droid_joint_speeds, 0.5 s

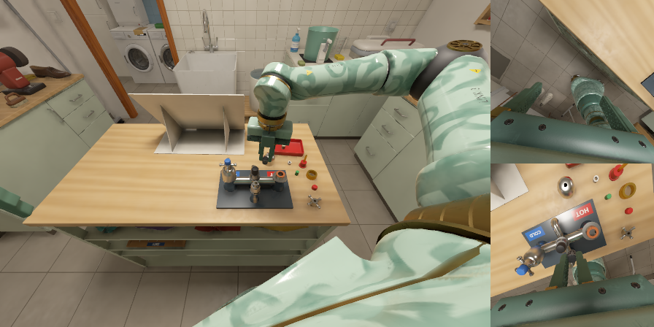R joints 112 56 -108 120 -115 97 -111, 412 -249 180, 0 0 -100, -61 -79 0, 16. L joints 102 63 -77 114 150 -133 102, 413 303 281, 0 0 -100, 0 -100 0, 110. Torso joints 354. Base. Head -27 48. Camera 130 -36 538, 59 -30 -75, -45 -89 0

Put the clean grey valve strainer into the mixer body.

[-0.08, 0.33, -0.21, 0.09, -0.15, -0.20, -0.75, 1.00, 0.00, 0.00, 0.00, 0.00, 0.00, 0.00, 0.00, 0.00, 0.000, 0.000, 0.000, 0.000, 0.00, 0.00]
